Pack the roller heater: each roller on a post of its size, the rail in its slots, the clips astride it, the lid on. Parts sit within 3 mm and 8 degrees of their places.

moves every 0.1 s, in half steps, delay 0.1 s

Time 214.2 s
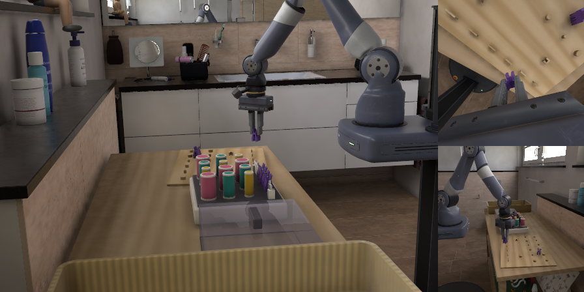C514 R529593688500600500417500555017e572464669

R497464397498476499500
R496476392498476499500
R496484392499478502500
R496492387499476502500
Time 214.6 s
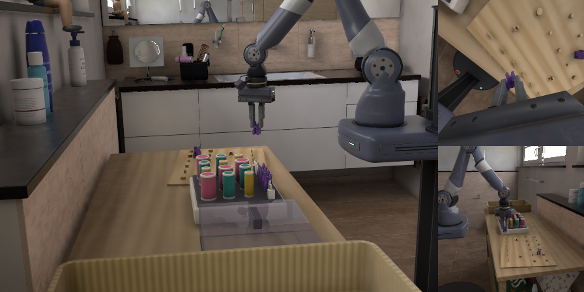C514 R528585666500600500408500540017e577457656

R495496389498476499500
R495500389498478499500
R496500392497478501500
R495500389497476501500
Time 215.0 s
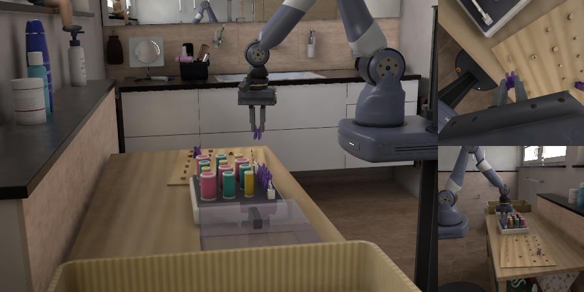C514 R527583641500600501403500523017e578457644

R494502386500476500500
R495502389500478500500
R494502391497478501500
R495504394497478501500
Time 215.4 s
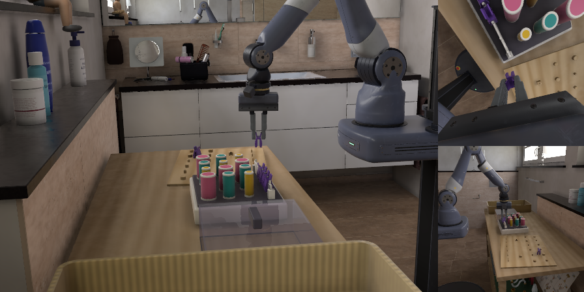C514 R526584617500600501400500506017e577458633

R496504404498480499500
R497506428498486499500
R498506454499492502500
R499508478
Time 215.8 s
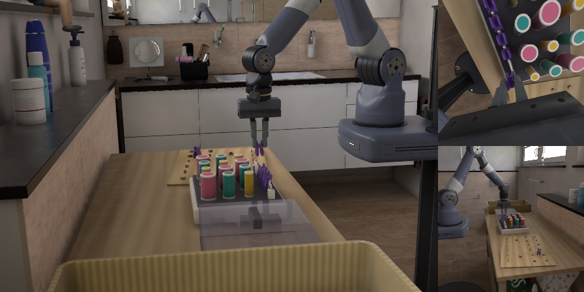C514 R526585597500600500400500492017e575462623

R500510493
R502512501498500499500
R501510503
R501506503
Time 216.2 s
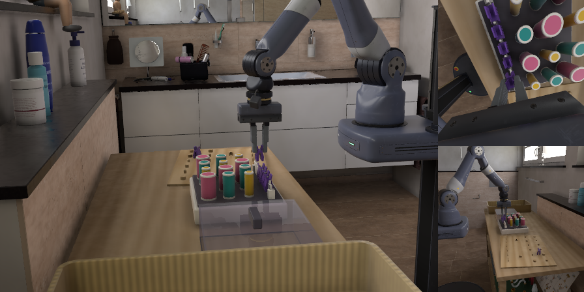C514 R525587594500600500400500491017e573464620

hold
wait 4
R502498504
hold
hold
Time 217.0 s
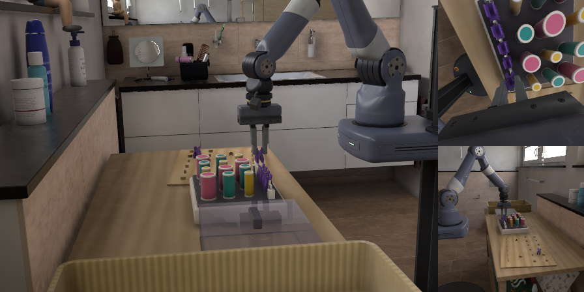C514 R525588594500600500400500491017e573464620

hold
R499508502
R499516502
R499520502
R501520503
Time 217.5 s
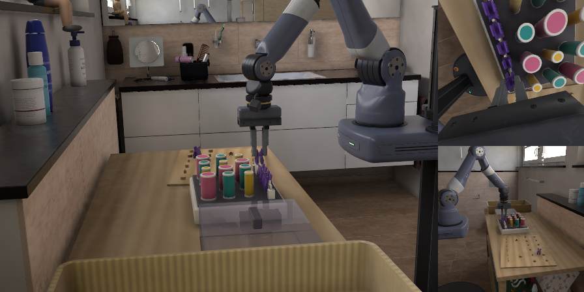C514 R525590594500600500400500491017e572465620

R502524501
R502530501
R502526501
R501516503
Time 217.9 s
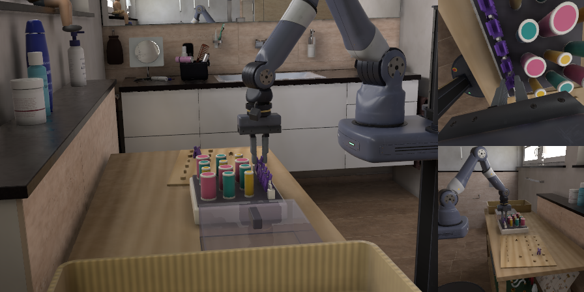C514 R525596594500600500400500491017e569468618

R501508503
hold
hold
R502498501
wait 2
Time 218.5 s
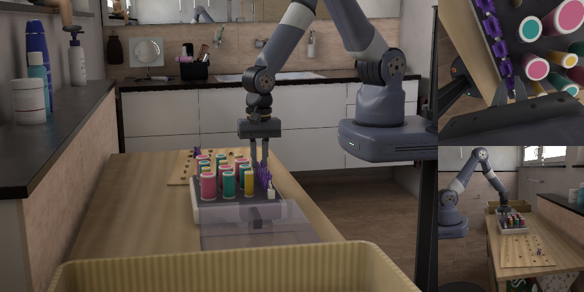C514 R525598594500600500400500491017e567469617

hold
R501500503500500500510
R501500503500500500509
hold
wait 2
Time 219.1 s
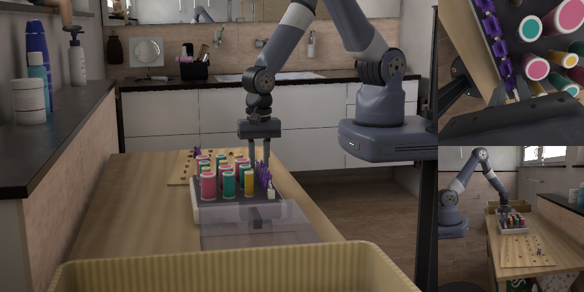C514 R525598594500600500400500491026e567469617

hold
hold
hold
hold
